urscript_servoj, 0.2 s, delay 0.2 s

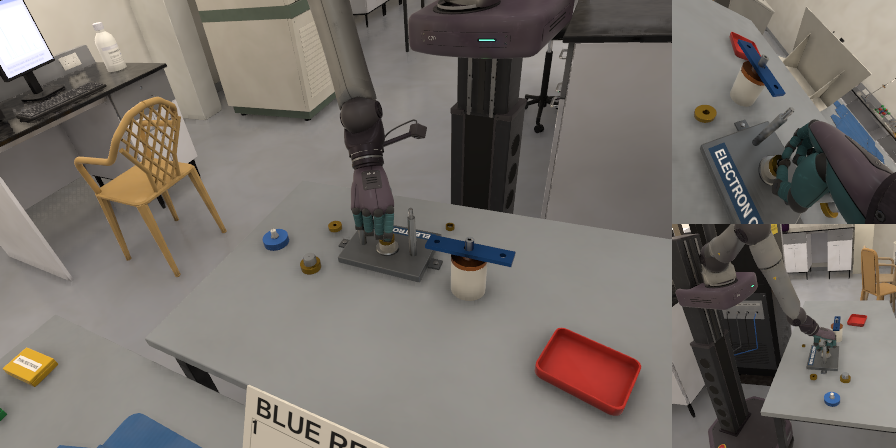R joints 30 71 23 109 -41 -23 -23, 500 42 47, 6 4 -100, 77 63 7, 2, tips 18 32 107, 19 56 108, 6 44 74, -10 40 66, -21 39 59. Torso joints 891. Base. Camera 1027 426 578, -58 -56 -60, -60 79 -15
servoj([0.5177, 1.2342, 0.4010, 1.8939, -0.7200, -0.3929, -0.4029])
rq_move(249)
set_thumb([0.018, 0.032, 0.107])
set_index([0.019, 0.056, 0.108])
set_middle([0.006, 0.044, 0.074])
set_ring([-0.010, 0.040, 0.066])
set_little([-0.021, 0.039, 0.059])
set_torso([0.891])
set_base([0.000, 0.000, 0.0000])

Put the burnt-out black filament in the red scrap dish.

servoj([0.5401, 1.1628, 0.4350, 1.9358, -0.7307, -0.3521, -0.3806])
rq_move(255)
set_thumb([0.018, 0.036, 0.105])
set_index([0.020, 0.049, 0.105])
set_middle([0.006, 0.044, 0.068])
set_ring([-0.010, 0.040, 0.060])
set_little([-0.020, 0.039, 0.056])
set_base([0.000, 0.000, 0.0002])
